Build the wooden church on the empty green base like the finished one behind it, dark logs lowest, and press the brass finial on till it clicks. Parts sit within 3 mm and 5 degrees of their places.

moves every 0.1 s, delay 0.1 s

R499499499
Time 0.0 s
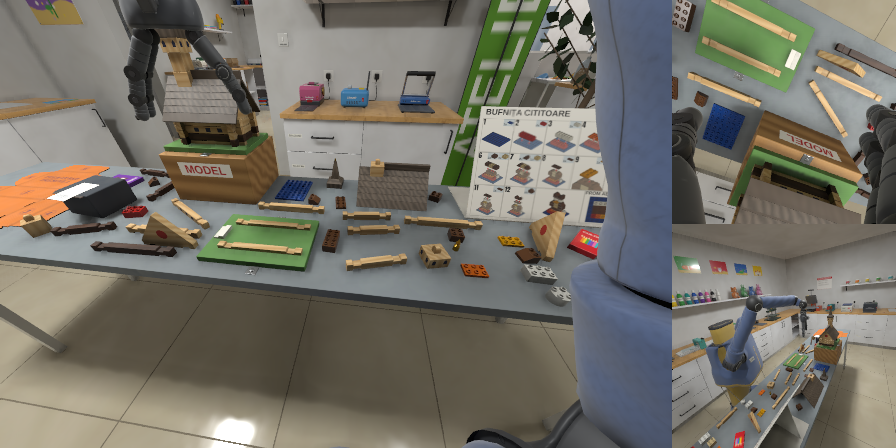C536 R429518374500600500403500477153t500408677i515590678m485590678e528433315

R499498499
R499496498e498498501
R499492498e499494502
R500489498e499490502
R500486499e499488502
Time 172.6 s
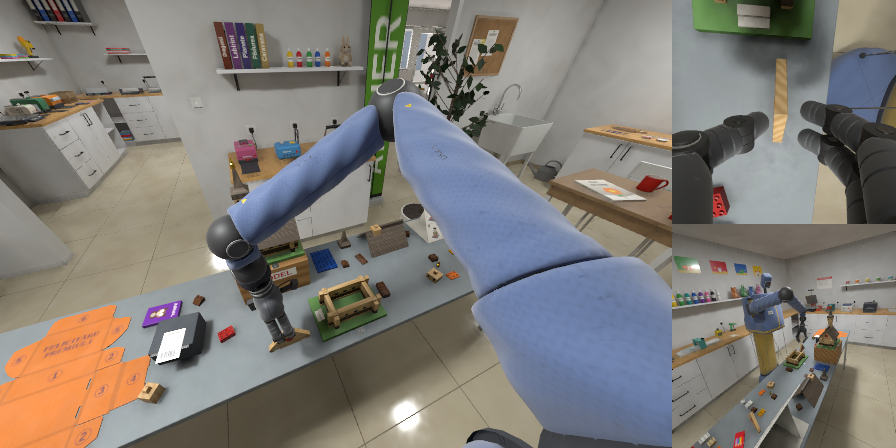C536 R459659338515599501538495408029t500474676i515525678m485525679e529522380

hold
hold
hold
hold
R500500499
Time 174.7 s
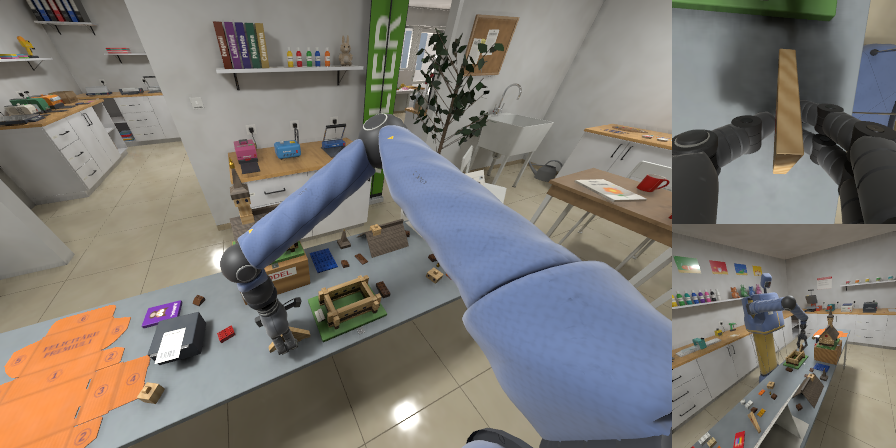C536 R459680338515599501538495408015t500481677i515518678m485517678e525538382

Rt500516493i500489495m500489495
Rt500526487i500482491m500482491
Rt500527486i500479491m500480491
R499497499m500479491
R499488499t500526487
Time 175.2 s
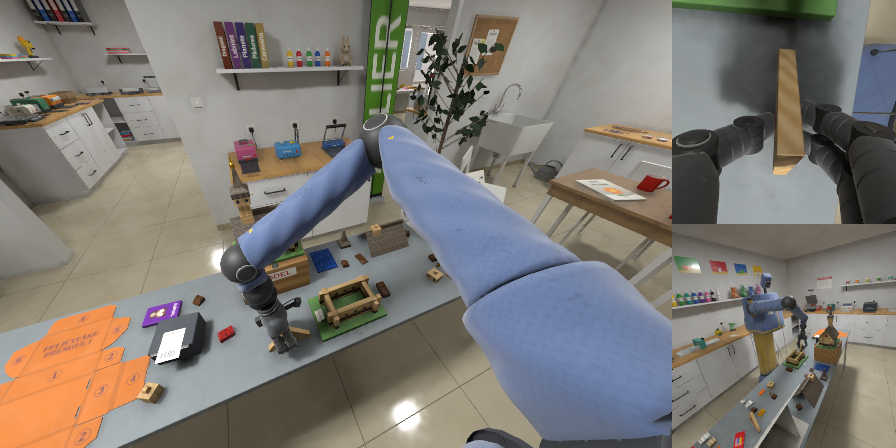C536 R459680338515599501538495408010t500483676i515515677m485515677e525538382

R500478499500499500500
R501467500500493500500
R503461501499486501500
R507461504499480501500e519464497
R513466507499475501500e524466497
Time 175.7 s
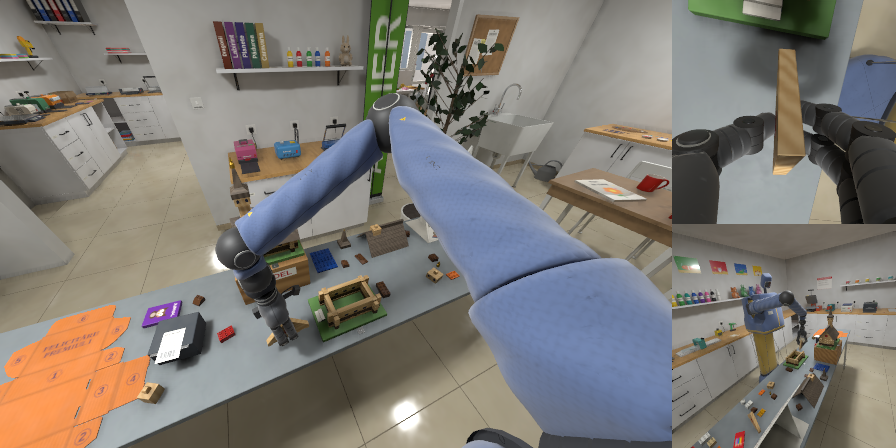C536 R460666339513599502551495414010t500483676i515515678m485515677e529528381

R517472511499471501500e529471497
R521477514499469501500e535476498
R524482516500468501500e538480498
R526486517500468501500e540484497
R527490517500467500500
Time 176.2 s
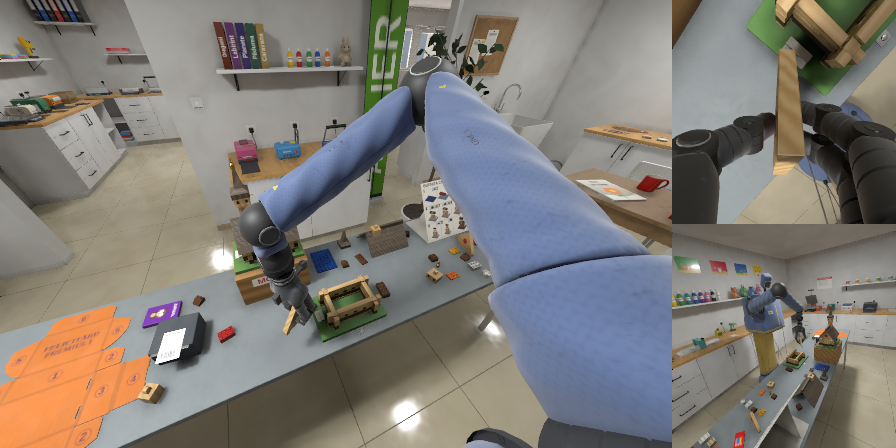C536 R470654346508599507588497453010t500483676i515515678m485515677e544513380

R527491518501467500500
R528493519502466500500
R530495520502467499500e547495495
R531500520502469499500e547498494
R529505519502472499500
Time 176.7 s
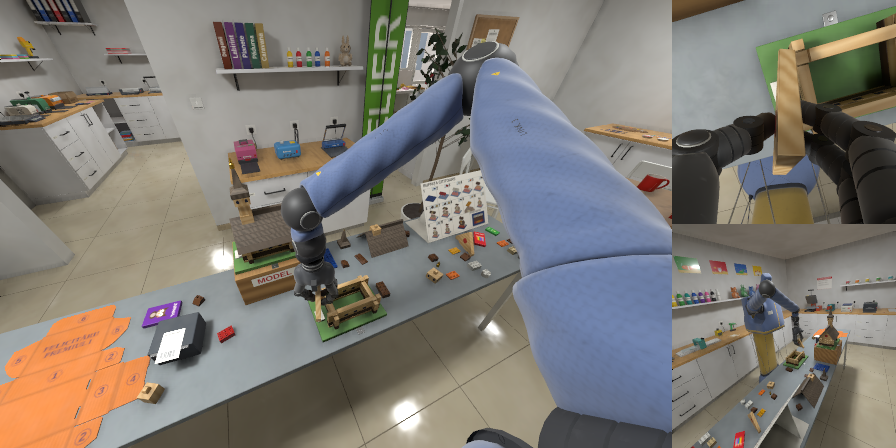C536 R484651356502599512600497506010t500483676i515515678m485515677e567508377

R520510514502479499500
R511513508502487499500
R504509502501494499500
hold
R499499498
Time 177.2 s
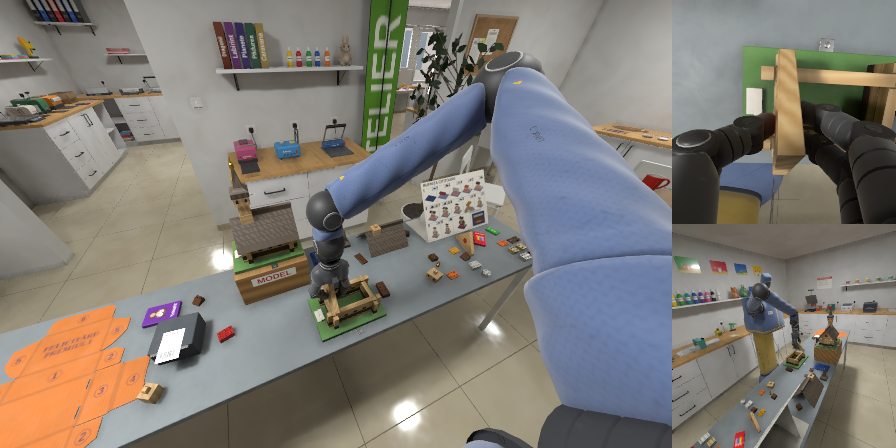C536 R493656362499599515592496538010t500483676i515515678m485515677e579511377

hold
hold
R499501499
R498503499501499500500
R498504498
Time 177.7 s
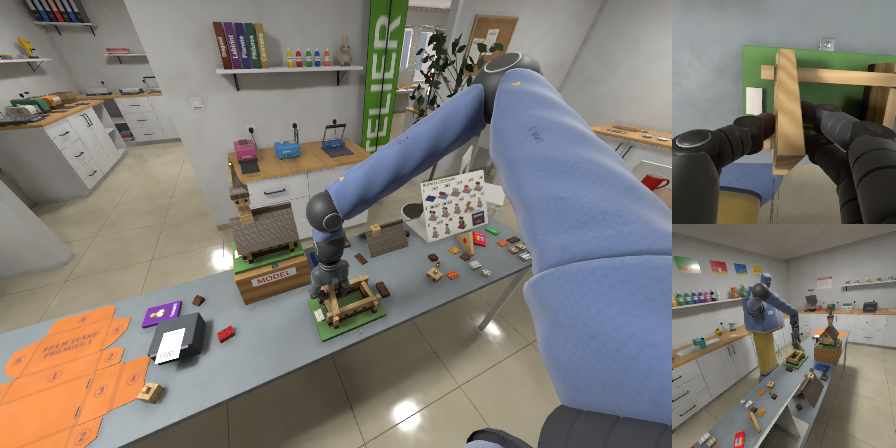C536 R493657362499599515592495538010t500483676i515515678m485515677e579511377

R498504498
R499504499
R499504499
R499504499
R499504499
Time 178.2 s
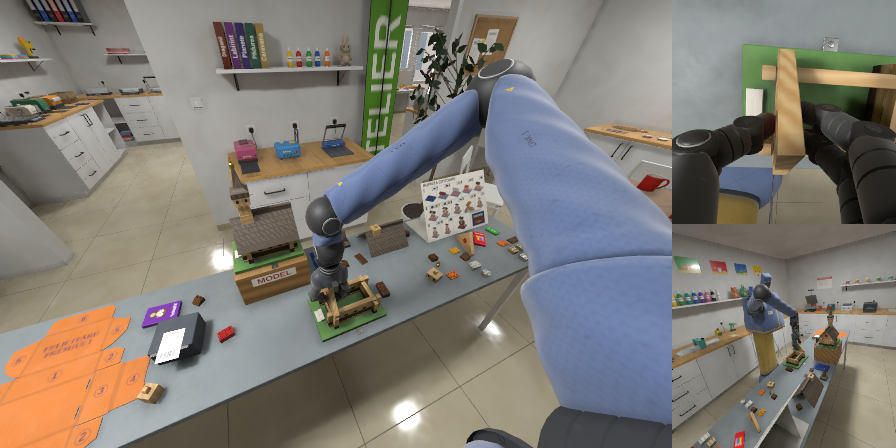C536 R493660362499599515592495539010t500483676i515515678m485515677e578514378

R499503499
R499503498
R499504498
R500503499
R499499499
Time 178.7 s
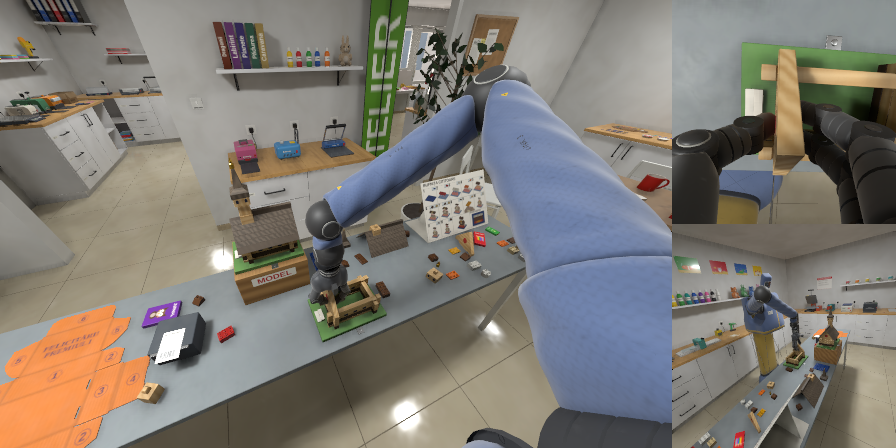C536 R492662362499599515592495539010t500483675i515515677m485515677e577516379

R499499499
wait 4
Rt500523489i500481492m500481492
R500499499t500511496i500491497m500491497
Rt500499500i500501500m500501500
Rt500498500i500502500m500502500
Rt500498500i500503500m500503500
Rt500497500i500504500m500504500
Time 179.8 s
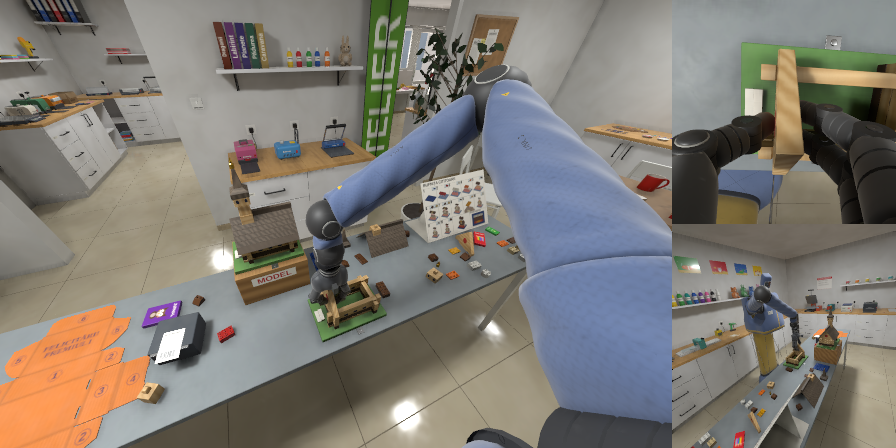C536 R493662362499599515592495539014t500481676i515517678m485517678e577516379

Rt500495500i500505500m500505500
Rt500495500m500505500
Rt500498500i500503500
hold
hold
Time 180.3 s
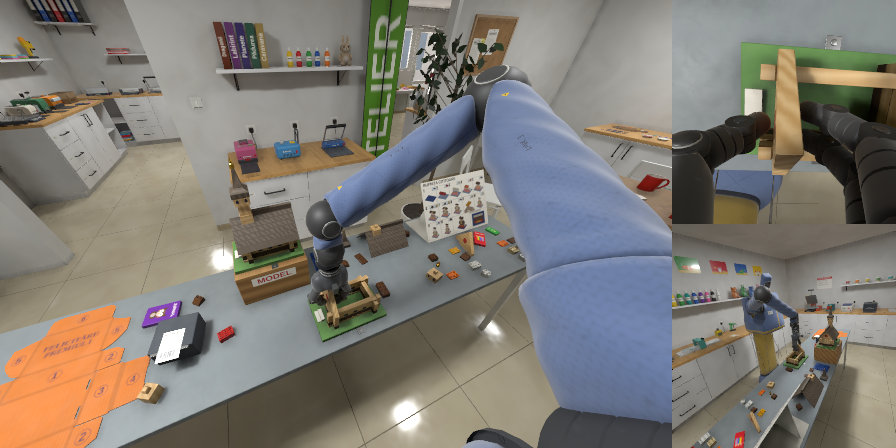C536 R493662362499599515592495539025t500475676i515523678m485523678e577516379

R499491499
R499479499t500498500i500502500m500502500
R499463499
R500450498e514465485
R501447499e515462482
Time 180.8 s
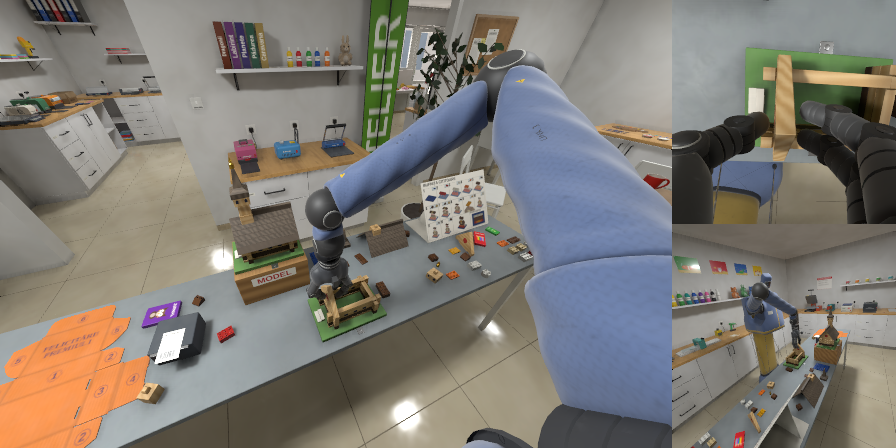C536 R493654362498599516592495539028t500474676i515524678m485524678e580510376

R502452500e517466482
R509462505e523477483
R516471510e531487485
R527480516499503500500e541496485
R537486522499507500500e550502483
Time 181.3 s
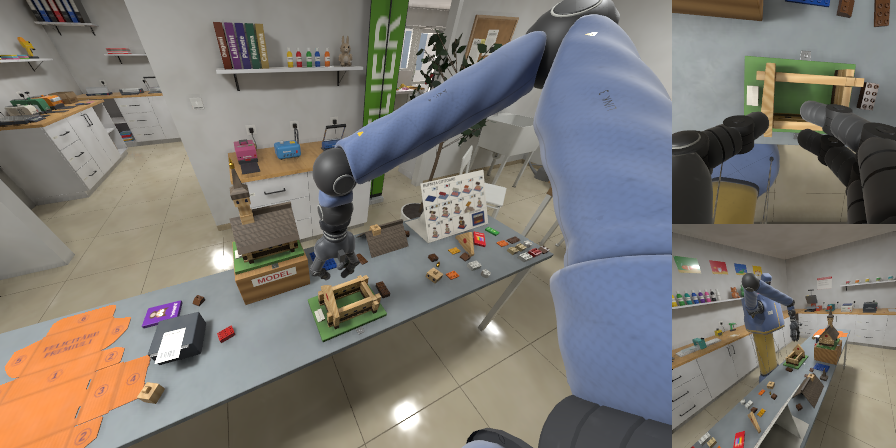C536 R498631366498599516592495539029t500474676i515525678m485525678e590494367

R545492527499514502500e556509480
R549498529499520503500
R552503531499526503500
R553506532499530503500e555523479
R553507533499533504500e551522477
